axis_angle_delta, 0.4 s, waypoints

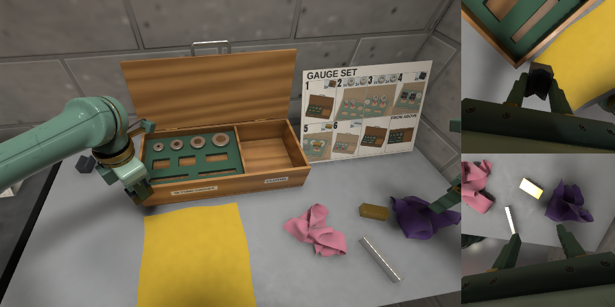R 345 -446 195, 1 0 -100, 51 -86 0, 62. L 396 217 151, -2 0 -100, -70 -71 1, 36. Base. Head 0 50. Camera 127 0 601, 64 0 -77, 0 -100 0

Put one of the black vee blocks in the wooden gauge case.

right position: 0.0 0.0 0.0
left position: 9.6 -5.3 -0.2; rotation: -0.02 -0.03 -1.00 26.2; gripper: 2.5
base: 0.0 0.0 0.0
